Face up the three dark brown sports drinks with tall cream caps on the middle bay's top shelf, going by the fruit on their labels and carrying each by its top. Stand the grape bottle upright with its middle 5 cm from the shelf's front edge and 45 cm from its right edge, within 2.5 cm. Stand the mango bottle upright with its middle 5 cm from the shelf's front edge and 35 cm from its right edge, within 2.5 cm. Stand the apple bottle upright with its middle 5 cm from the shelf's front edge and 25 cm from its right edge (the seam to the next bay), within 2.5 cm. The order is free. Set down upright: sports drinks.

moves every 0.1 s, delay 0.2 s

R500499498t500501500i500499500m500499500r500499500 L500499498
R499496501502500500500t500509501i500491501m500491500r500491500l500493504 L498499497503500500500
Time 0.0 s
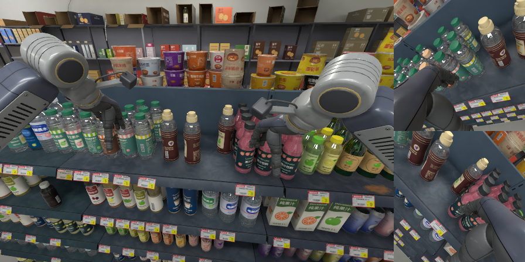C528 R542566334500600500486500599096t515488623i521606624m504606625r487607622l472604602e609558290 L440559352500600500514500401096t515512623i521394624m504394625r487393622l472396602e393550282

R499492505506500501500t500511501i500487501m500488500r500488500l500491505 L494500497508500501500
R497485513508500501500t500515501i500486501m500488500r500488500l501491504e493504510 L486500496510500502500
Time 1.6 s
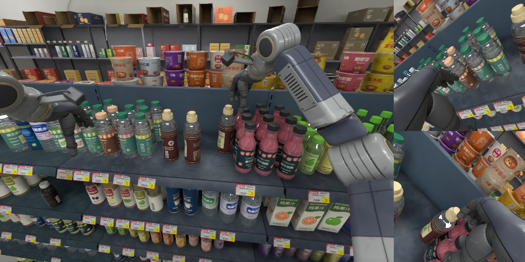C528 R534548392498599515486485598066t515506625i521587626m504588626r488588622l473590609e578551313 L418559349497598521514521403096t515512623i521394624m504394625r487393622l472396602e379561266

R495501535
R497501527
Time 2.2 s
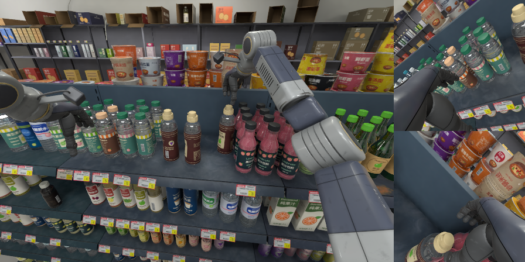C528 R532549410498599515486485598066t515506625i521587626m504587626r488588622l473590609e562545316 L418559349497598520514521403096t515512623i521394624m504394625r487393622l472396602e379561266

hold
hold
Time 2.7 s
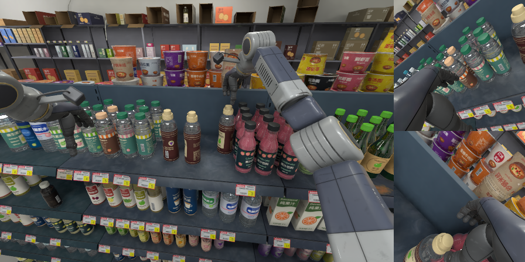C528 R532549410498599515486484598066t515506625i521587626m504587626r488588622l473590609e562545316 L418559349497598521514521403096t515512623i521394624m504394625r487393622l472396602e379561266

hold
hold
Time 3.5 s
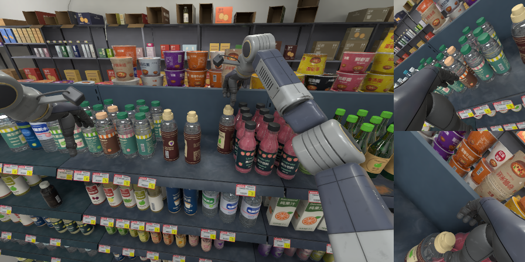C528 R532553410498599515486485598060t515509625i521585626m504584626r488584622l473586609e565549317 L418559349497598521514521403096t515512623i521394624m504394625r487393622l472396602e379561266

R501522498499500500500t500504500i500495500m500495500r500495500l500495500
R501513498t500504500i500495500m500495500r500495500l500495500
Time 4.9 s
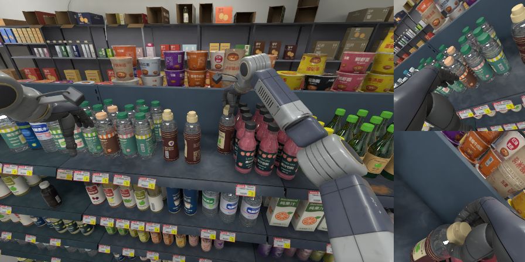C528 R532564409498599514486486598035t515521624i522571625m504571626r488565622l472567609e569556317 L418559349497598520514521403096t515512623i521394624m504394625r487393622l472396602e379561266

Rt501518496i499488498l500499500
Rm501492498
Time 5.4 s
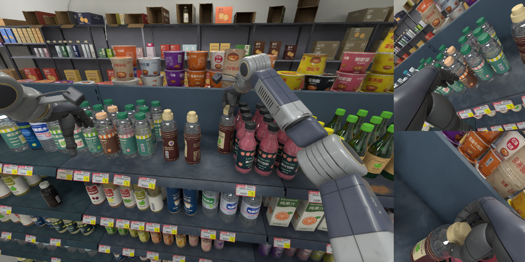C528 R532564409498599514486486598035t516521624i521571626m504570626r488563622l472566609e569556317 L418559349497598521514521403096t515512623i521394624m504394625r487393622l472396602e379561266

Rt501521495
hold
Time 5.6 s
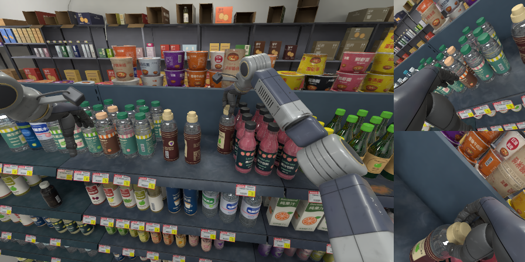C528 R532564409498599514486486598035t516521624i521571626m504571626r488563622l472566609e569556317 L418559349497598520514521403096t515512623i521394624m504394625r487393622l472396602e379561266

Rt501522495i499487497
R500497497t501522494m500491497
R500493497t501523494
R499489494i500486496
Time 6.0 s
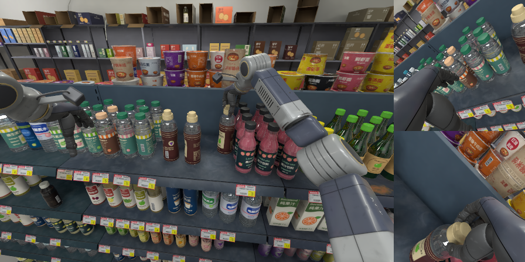C528 R532564409498599514486486598035t516521624i521571626m504571626r488563622l472566609e569556317 L418559349497598520514521403096t515512623i521394624m504394625r487393622l472396602e379561266

R496486487t501524493m501491497
R493488477
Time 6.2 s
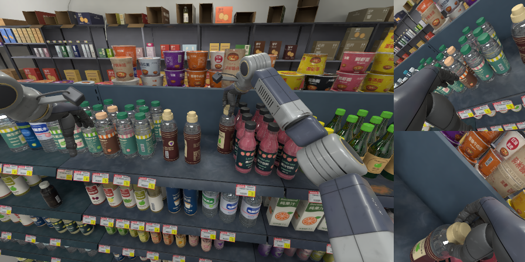C528 R532563409498599513486487598034t515521624i521571626m503570626r488563622l472566609e569555316 L418559349497598520514521403096t515512623i521394624m504394625r487393622l472396602e379561266

R489490467
R486494462
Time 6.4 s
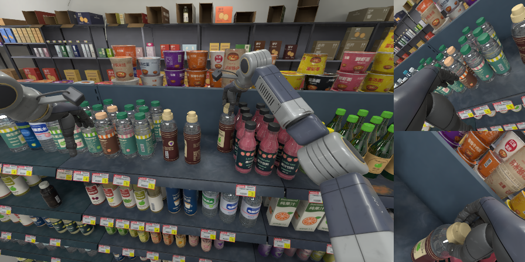C528 R531560406498599514486486598034t515521624i521570626m504570626r488563622l472566609e571555316 L418559349497598520514521403096t515512623i521394624m504394625r487393622l472396602e379561265

R485497460e511504497
R485499461499500499500e510502496
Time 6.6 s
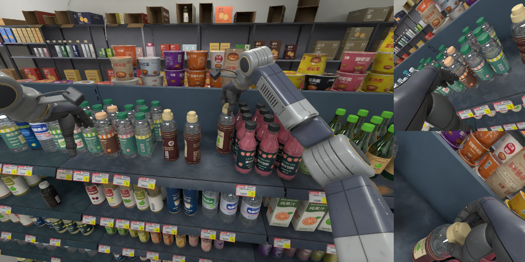C528 R528559399498599514486486598034t515521624i522570626m504570626r488563622l472566609e574557315 L418559348497598520514521403096t515512623i521394624m504394625r487393622l472396602e379561266

R486498462
R487498465
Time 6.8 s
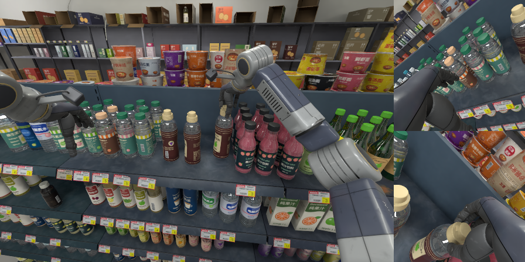C528 R525559391498599514486486598034t515521624i522570625m504570626r488563622l472566609e577558314 L418559349497598520514521403096t515512623i521394624m504394625r487393622l472396602e379561266

R488498469499500500500
R490499474
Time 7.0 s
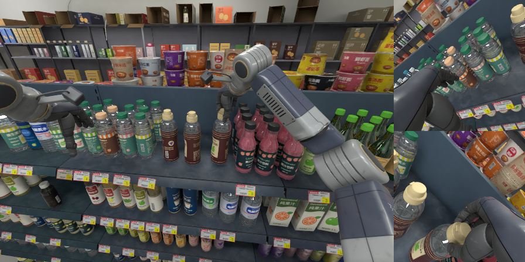C528 R521559383499599514486486598034t515521624i522570625m504570626r488563622l472566609e578558314 L418559349497598520514521403096t515512623i521394624m504394625r487393622l472396602e379561266

R493502481
R497505488
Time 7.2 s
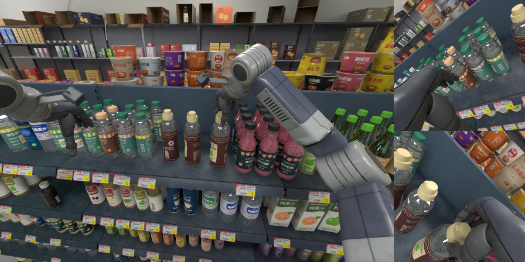C528 R519559377499599513486487598034t515521624i522570625m504570626r488563622l472566609e579559314 L418559349497598520514521403096t515512623i521394624m504394625r487393622l472396602e379561266

R499507493
R500507496
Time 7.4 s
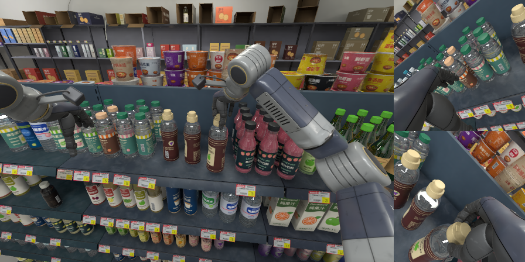C528 R517560374499599513486487598034t515521624i522570625m504570626r488563622l472566609e579560314 L418559349497598520514521403096t515512623i521394624m504394625r487393622l472396602e379561266

R501505498
R501503498e502500499
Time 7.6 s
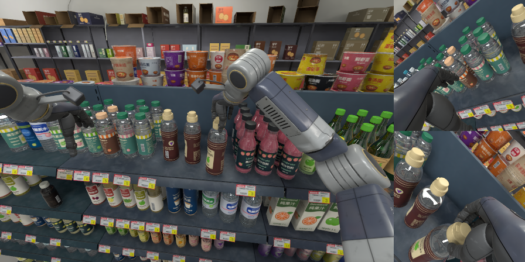C528 R517562373499599513486487598034t515521624i522570625m504570626r488563622l472566609e580561314 L418559349497598520514521403096t515512623i521394624m504394625r487393622l472396602e379561266

hold
hold
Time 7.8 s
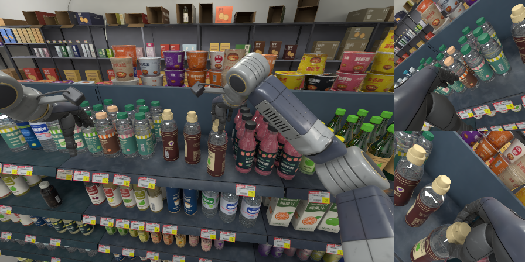C528 R517564373499599513486487598034t515521624i522570625m504571626r488563622l472566609e580561313 L418559349497598520514521403096t515512623i521394624m504394625r487393622l472396602e379561266

hold
hold
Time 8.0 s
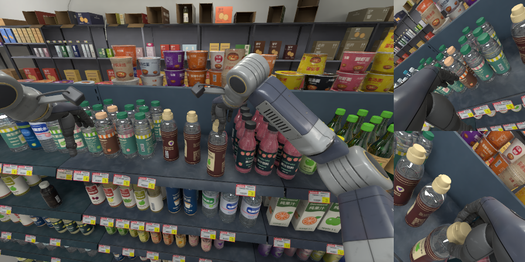C528 R517563373499599513486487598034t515521624i522571625m504571626r488563622l472566609e580561313 L418559349497598520514521403096t515512623i521394624m504394625r487393622l472396602e379560266

R500500499t501512498i499493499m500495499
R500499499t500501500i500501500m500500501
Rt500499500i500502500m500502500r500502500l500502500
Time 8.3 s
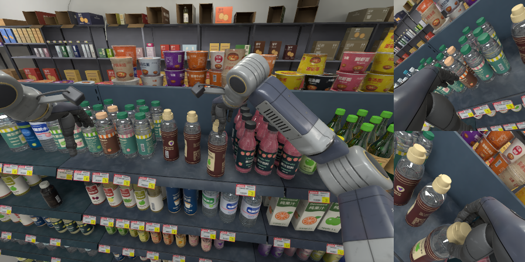C528 R517563373499599513486487598036t515520624i521571626m504571626r488563622l472566609e580561314 L418559349497598521514521403096t515512623i521394624m504394625r487393622l472396602e379560266

R501498499t500498500i500503500m500503500r500503500l500503500
R501497499t500497500i500503500m500504500r500505500l500505500
R500495499t500493500i500507500m500508500r500511500l500512500
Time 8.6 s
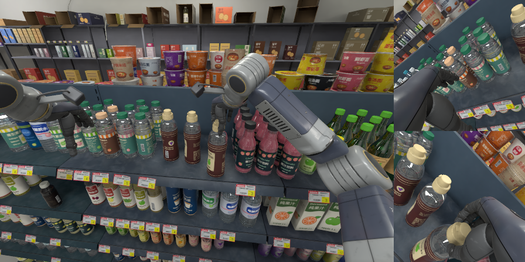C528 R517563373499599513486487598038t515519624i522572626m504572626r488564622l472567609e580561314 L418559349497598521514521403096t515512623i521394624m504394625r487393622l472396602e379560266

R500488498t500485499i500514500m500514499r500522500l499521500
R500481498t500488500l500518500
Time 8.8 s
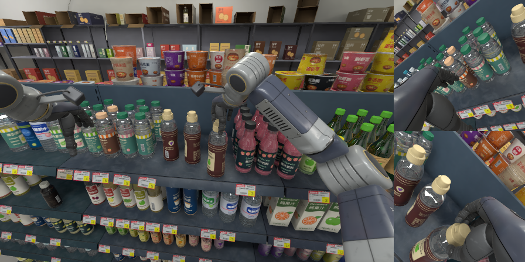C528 R517562373499599513486487598045t515516624i522575626m504576626r488569622l472572609e580560314 L418559349497598520514521403096t515512623i521394624m504394625r487393622l472396602e379560266

R499475499t500494500
R495472502500498500500
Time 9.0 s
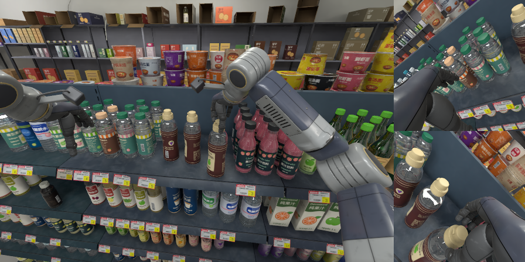C528 R517559373499599513486487598064t515506624i522585626m504585625r488584622l471588610e579558314 L418559349497598520514521403096t515512623i521394624m504394625r487393622l472396602e379560266

R487478508500497500500
R479487515500495500500
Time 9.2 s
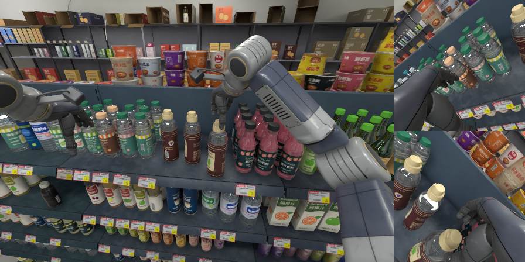C528 R516552374499599513485487598067t515505624i522587626m504587625r488588622l472590609e576554314 L418559349497598521514521403096t515512623i521394624m504394625r487393622l472396602e379560266

R471495521501493501500
R467500524501493501500e471495506
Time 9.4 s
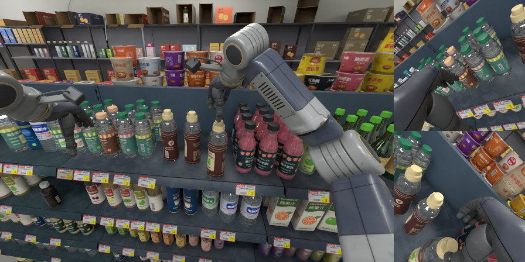C528 R511549377499599512481488597067t515506624i522587626m504588625r488588622l472590609e570551316 L418559349497598521514521403096t515512623i521394624m504394625r487393622l472396602e379560267

R468503523501493501500e471495505
R472503519501494501500
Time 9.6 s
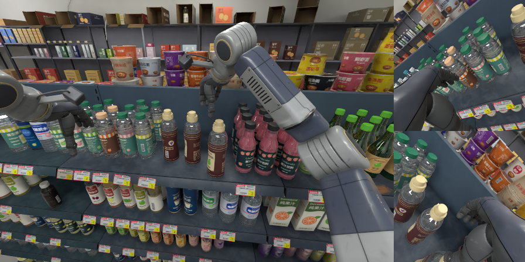C528 R504550383497599512476487596067t515506624i522587626m504588625r488588622l472590609e564550317 L418559349497598520514521403096t515512623i521394624m504394625r487393622l472396602e379561266

R481503513501496501500 L501499498
R489502507501497500500
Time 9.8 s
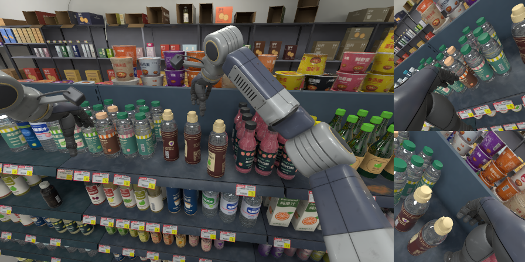C528 R498550387496599512471487595067t515506624i522587626m504588625r488588622l472590609e558549318 L418559349497598520514521403096t515512623i521394624m504394625r487393622l472396602e379561266

hold
hold
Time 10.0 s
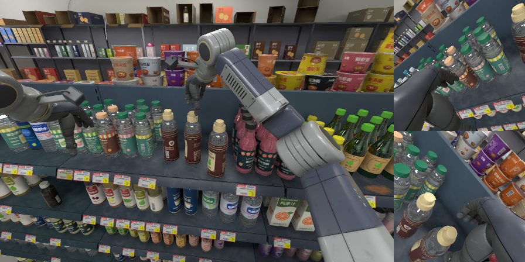C528 R495551390496599512469487594067t515506624i522587626m504588625r488588622l472590609e555549318 L418559349497598520514521403096t515512623i521394624m504394625r487393622l472396602e379561266

hold
hold
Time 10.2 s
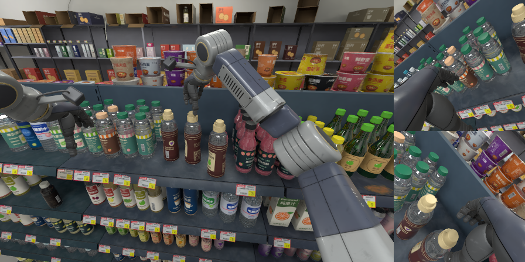C528 R494551390496599513469487594067t515506624i522587626m504588625r488588622l472590609e555549318 L418559349497598521514521403096t515512623i521394624m504394625r487393622l472396602e379561266

R501499499
hold
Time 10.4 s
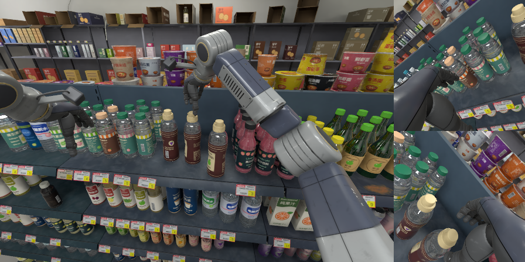C528 R494551390496599513469487594067t515506624i522587626m504588625r488588622l472590609e555549318 L418559349497598521514521403096t515512623i521394624m504394625r487393622l472396602e379561266

R501504500t500505500i499496500m500495500r500495500l500495500
R501513502
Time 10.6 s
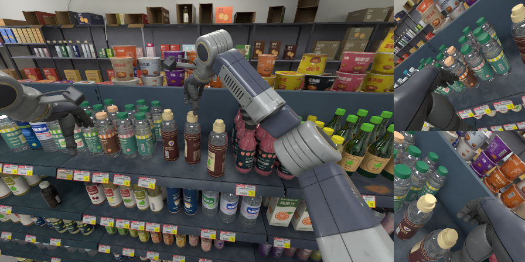C528 R494551390496599513469487594067t515506624i522587626m504588625r488588622l472590609e555549318 L418559349497598520514521403096t515512623i521394624m504394625r487393622l472396602e379561266

R502520503t500505500i500496500m500495500r500495500l500495500
R502524502501500501500t500505500i500496500m500495500r500495500l500495500
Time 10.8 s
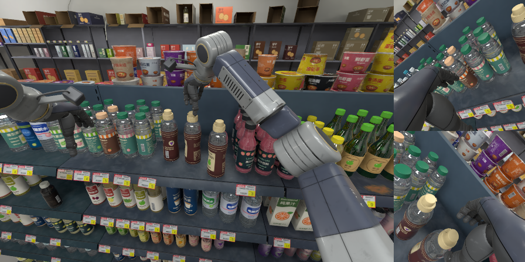C528 R494554391496599513469487594060t515509624i521585626m504584625r488585622l472585609e556551319 L418559349497598521514521403096t515512623i521394624m504394625r487393622l472396602e379561266

R502522501t500504500i500496500m500495500r500495500l500495500
R501515500t500504500i500495500m500495500r500495500l500495500
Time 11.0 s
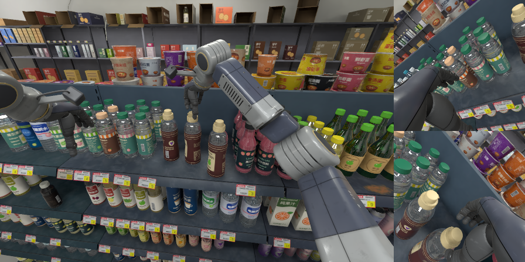C528 R494559391496599513469486594056t515511624i521583626m504582625r488582622l472583609e557555319 L418559349497598521514521403096t515512623i521394624m504394625r487393622l472396602e379561266

R501508498t500504500i500495500m500495500r500495500l500495500
Rt500504500i500495500m500495500r500495500l500495500
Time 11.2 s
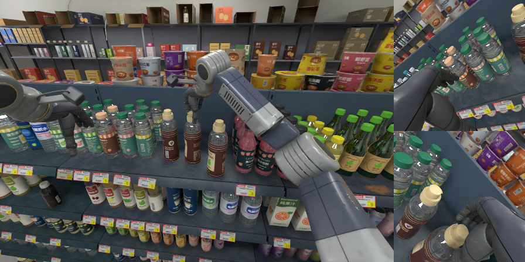C528 R494562392495599514469485594052t515513624i521581626m504579625r488580622l472580609e558557319 L418559349497598520514521403096t515512623i521394624m504394625r487393622l472396602e379561266

Rt500504500i500494500m500495500r500495500l500495500
Rt500504500i500494500m500495500r500495500l500495500
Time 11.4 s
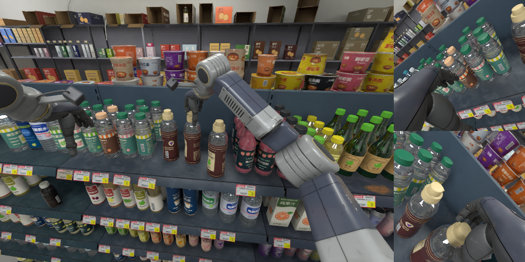C528 R494564392495599514469485594046t515516624i521578626m504576625r488577622l472577609e558558319 L418559349497598520514521403096t515512623i521394624m504394625r487393622l472396602e379561266

Rt500504500i500494500m500495500r500495500l500495500
Rt500504500i500494500m501500500r500495500l500495500
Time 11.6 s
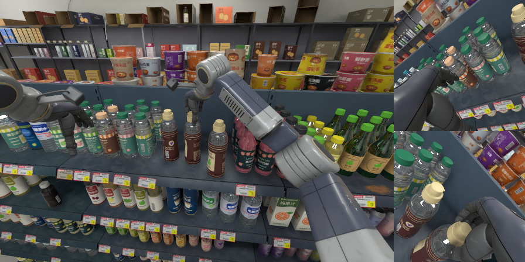C528 R494564392495599514469485594041t515518624i521574626m504573625r488574622l472574609e559558319 L418559349497598521514521403096t515512623i521394624m504394625r487393622l472396602e379561266

Rt500501500i500498500m500499500r500495500
Rt500510498i500495499m500497499r500496500
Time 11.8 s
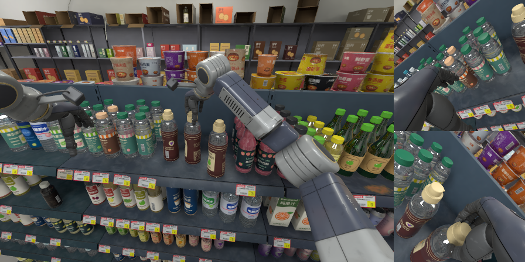C528 R494563392495599514469485594037t515519625i521571626m504572626r488570622l472570609e559558319 L418559349497598520514521403096t515512623i521394624m504394625r487393622l472396602e379561266

Rt501517496i500491497m500494498l501499500
Rt501517496
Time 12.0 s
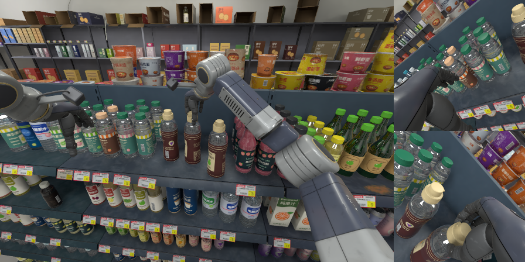C528 R494563392495599514469486594037t515520625i521571626m504572626r488567622l472569609e559558319 L418559349497598520514521403096t515512623i521394624m504394625r487393622l472396602e379561266

Rt501517496i499489497m500493498r500498500l500498500
R501499499i499489498l500498500
hold
